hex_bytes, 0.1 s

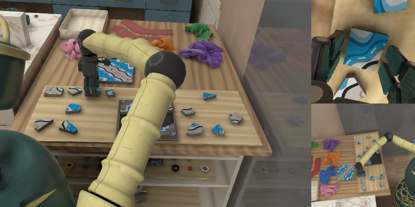R -232 758 1086, 0 100 -1, 3 -1 -100, 64. Base. Camera 1615, 4 60 80, 100 -6 0

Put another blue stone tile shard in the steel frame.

7F87F9801800800800A08800800800
